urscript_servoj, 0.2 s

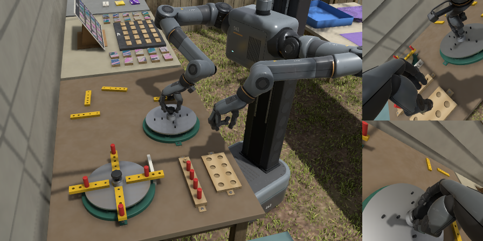R joints 93 35 -93 110 68 -101 145, 529 -13 88, 1 -1 -100, 63 -77 2, 32, tips 17 22 123, 26 71 125, 6 70 125, -14 43 56. L joints 12 102 -10 130 95 -46 8, 501 279 165, 0 0 -100, -82 57 0, 33, tips 17 -22 124, 26 -72 125, 6 -71 125, -13 -40 66. Torso joints 566. Base. Camera 1183 962 871, -48 -66 -58, -81 59 0
servoj([1.6152, 0.6139, -1.6318, 1.9273, 1.1945, -1.7543, 2.5355]) # right
rq_move(170) # right
set_thumb([0.017, 0.022, 0.123]) # right
set_index([0.026, 0.071, 0.125]) # right
set_middle([0.006, 0.070, 0.125]) # right
set_ring([-0.014, 0.043, 0.056]) # right
servoj([0.2023, 1.7849, -0.1797, 2.2730, 1.6609, -0.8066, 0.1386]) # left
rq_move(167) # left
set_thumb([0.017, -0.022, 0.124]) # left
set_index([0.026, -0.072, 0.125]) # left
set_middle([0.006, -0.071, 0.125]) # left
set_ring([-0.013, -0.040, 0.066]) # left
set_torso([0.566])
set_base([0.000, 0.000, 0.0000])

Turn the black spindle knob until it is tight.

servoj([1.6156, 0.6094, -1.6325, 1.9248, 1.1948, -1.7560, 2.5305]) # right
rq_move(141) # right
set_thumb([0.017, 0.015, 0.123]) # right
set_index([0.027, 0.079, 0.124]) # right
set_middle([0.006, 0.078, 0.124]) # right
set_ring([-0.014, 0.042, 0.060]) # right
servoj([0.2017, 1.7854, -0.1792, 2.2728, 1.6619, -0.8060, 0.1380]) # left
set_index([0.025, -0.072, 0.125]) # left
